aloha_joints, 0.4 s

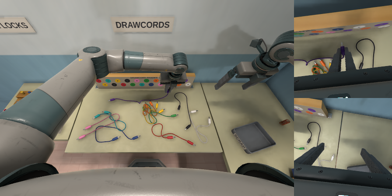R joints 81 77 -82 126 -101 83 -131, 503 -422 206, 21 0 -98, 0 -100 0, 128. L joints 76 -1 -95 86 -115 86 -88, 582 -134 76, 20 2 -98, 5 -100 -1, 12. Torso joints 803. Base. Head 0 56. Camera 126 -4 669, 56 0 -83, 0 -100 0
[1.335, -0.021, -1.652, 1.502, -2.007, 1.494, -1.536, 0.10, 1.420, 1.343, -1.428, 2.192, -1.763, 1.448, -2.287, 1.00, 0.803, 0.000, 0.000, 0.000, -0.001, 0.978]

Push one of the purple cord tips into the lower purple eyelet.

[1.317, -0.079, -1.666, 1.338, -2.016, 1.416, -1.669, 0.00, 1.420, 1.343, -1.427, 2.194, -1.762, 1.448, -2.285, 1.00, 0.803, 0.000, 0.000, 0.000, 0.000, 0.978]
